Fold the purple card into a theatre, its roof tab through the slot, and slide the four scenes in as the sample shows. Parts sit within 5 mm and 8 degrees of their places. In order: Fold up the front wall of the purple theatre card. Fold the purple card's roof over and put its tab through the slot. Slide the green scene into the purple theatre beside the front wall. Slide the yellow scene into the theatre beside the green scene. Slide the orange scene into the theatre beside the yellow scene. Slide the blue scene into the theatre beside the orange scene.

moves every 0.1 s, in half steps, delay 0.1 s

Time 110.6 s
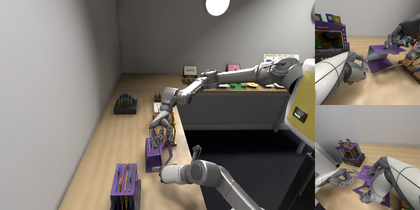C527 R510629410533572439406526479039t512513634i516589635m507547580r489543572e584586507 L518651387505576565600492502000t527415602i530381631m506457570r490460564e590611280

L599486527509480523500e592594525
Ri500501501 L593488540509480523500
L569490551507484519500
Ri500500501 L536494565503488514500
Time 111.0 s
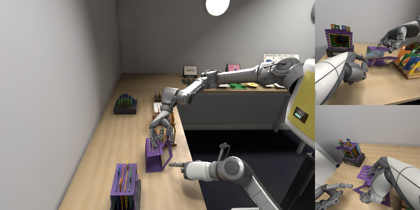C527 R510629410533572439406526479039t512513634i516590636m507547580r489543572e584586507 L538646392482571568598508517000t527415602i531381631m506457570r490460564e612633287

L508496568501492510500e498532575
L491492557501494506500
Ri500500499 L478486536501496503500
L470482516
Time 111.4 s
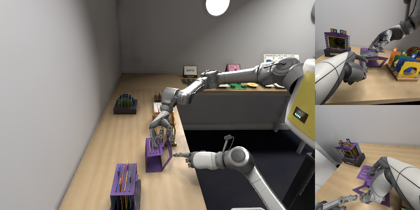C527 R510630410533572439406526479039t512513634i516589636m507547580r489543572e584586507 L538645405474569567596514523000t527415602i531381631m506457570r490460564e610637300

L471482505
L477484502
L486490500
L493494500
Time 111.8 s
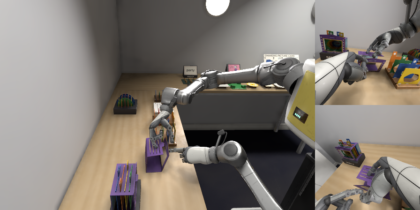C527 R510630410533572439406526479038t512513634i516588635m507547580r489543572e584586507 L532641407474569567596514523000t527415602i531381631m506457570r490460564e606635302

hold
hold
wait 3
R501500496 L502500497
hold
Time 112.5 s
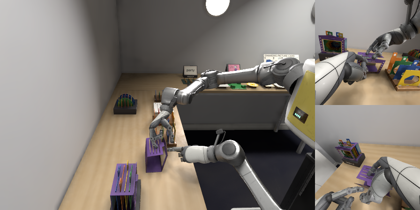C527 R510630410533572439406526479038t512513634i516589635m507547580r489543572e584586507 L532641407473569567596514523000t527415602i531381631m506457570r490460564e606635302

hold
Ri500502501
hold
R501500498
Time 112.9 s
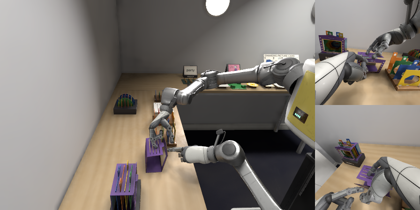C527 R510630410533572439406526479038t512513634i516588635m507547580r489543572e584586507 L532641407473569567596514523000t527415602i531381631m506457570r490460564e606635302

R499504497 L497496498
R499506497 L492494497e488490497
R499504497i499501499 L489494498e486490496
L491496496
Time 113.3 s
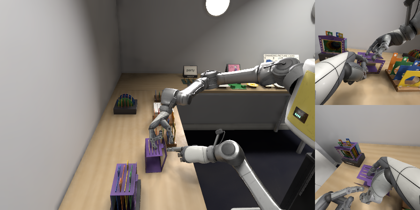C527 R509631410533572439406526479039t512513634i517589636m507547580r489543572e583586506 L530641407473569567596514523000t527415602i531381631m506457570r490460564e604634302

R501500498i499501499 L493498496
R503500499
L500496500
R503500499 L500496500
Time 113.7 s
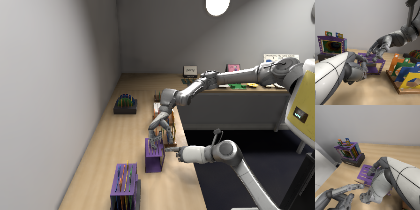C527 R509631410533572439406526479039t512513634i516589635m507547580r489543572e583586506 L529641406474569567596514523000t527415602i531381631m506457570r490460564e604634302

Ri499500500
R501502498 L499498497
hold
L498498499
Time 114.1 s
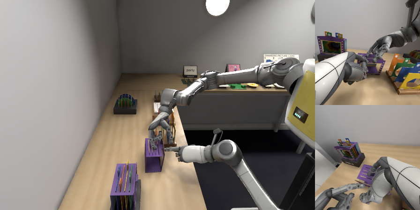C527 R509631410533572439406526479038t512513634i516588635m507547580r489543572e583587506 L529640406474569567596514523000t527415602i531382632m506457570r490460564e603634302

Ri500501501 L498498499i500499499
R504500498 L497498498
L495498497
R504500498 L494498498
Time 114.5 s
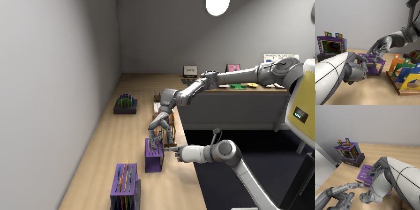C527 R509631410533572439406526479039t512513634i516589636m507547580r489543572e583587506 L528640406473569567596514523000t527415602i531382631m506457570r490460564e603633302

L492498497
L492498497i501498499
Ri499501499 L495498497
hold
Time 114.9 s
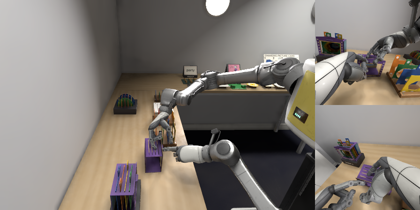C527 R509631410533572439406526480039t512513634i516590636m507547580r489543572e583587506 L526640406473569567596514523000t527415602i531383631m506457570r490460564e602633302

Ri499499499 L510500499
L522502500
L528502502e509506497
Ri499498500 L528500502i500500501
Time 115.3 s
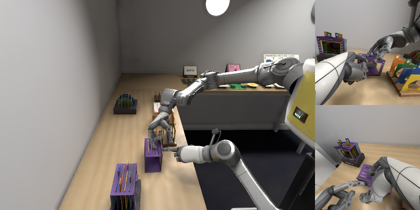C527 R509631410533572439406526479039t512513634i516590635m507547580r489543572e583587506 L528641406473569567596514523000t527415602i532381630m506457570r490460564e604634302

L517500499
Li499501501
L501500498
hold
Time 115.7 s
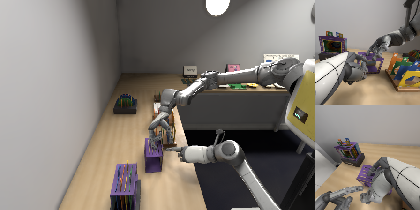C527 R509631410533572439406526479039t512513634i516589635m507547580r489543572e583587506 L531641407473569567596514523000t527415602i531381631m506457570r490460564e605635302

R504498498
R504490498i500499501 L503498492500504500500
R503478499 L503498481501506498500
R503458502503500502500i501500500 L503498463502512497500
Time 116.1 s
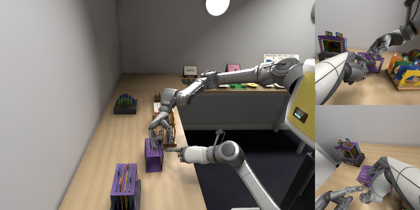C527 R509629410533572439406526479038t512513634i516588636m507547580r489543572e583586506 L531641405475569568597514521000t527415602i531381631m506457570r490460564e605634299

R503442509506502506500 L504498447505518496500e496468426
R505444525512506515500 L505498431506522494500e495450403
R508456542517508521500i500501500 L501498422507526490500e493432392
R509466544517506521500 L487498426505530489500
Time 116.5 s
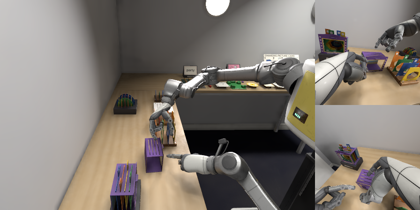C527 R509619416523580444403518485038t512513634i516588635m507547580r489543572e586579512 L532641392490568573599508506000t527415602i531381631m506457570r490460564e605624280

R507474536513506516500 L470498437505530489500
R505484525509504511500 L456502451505526489500
R503490514507502507500 L453500466506520492500
R503494507 L464500478503512495500
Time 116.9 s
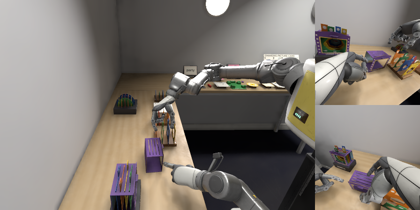C527 R510615422514585450401510489038t512513634i516589635m507547580r489543572e589577515 L526642382507565575599502489000t527415602i531381631m506457570r490460564e599610269

L477498487501508498500
hold
R503498499 L499498497
hold
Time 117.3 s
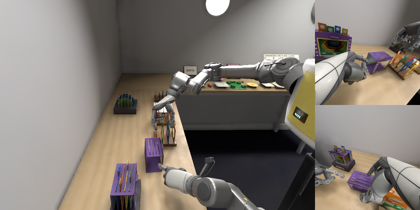C527 R510615422513586451401509489038t512513634i516589635m507547580r489543572e590576516 L521642380512564576599501484000t527415602i531381631m506457570r490460564e593601266

hold
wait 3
L503496502
hold
L503498499
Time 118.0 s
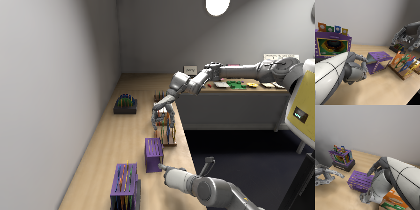C527 R510615422513586451401509489038t512513634i516589635m507547580r489543572e590576516 L521641380512564576599501484000t527415602i531381631m506457570r490460564e593601267

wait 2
Rt500499500i500501500
Rt499494501i502507501m499500512
Rt498486501i505514501m498513536
Rt497481500i508520500m499545551
Rt497483498i506513499m501560540
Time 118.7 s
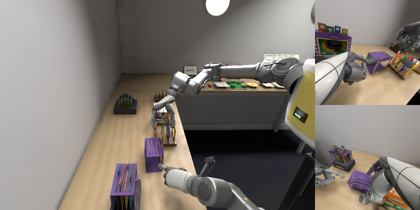C527 R510615422513586451401509489049t511507635i518596636m506548595r489543572e590576516 L522642380512564576599501484000t527415602i531381631m506457570r490460564e593601267

Ri504509498m502545517
Ri502503499m502524502
Rm500511500
hold
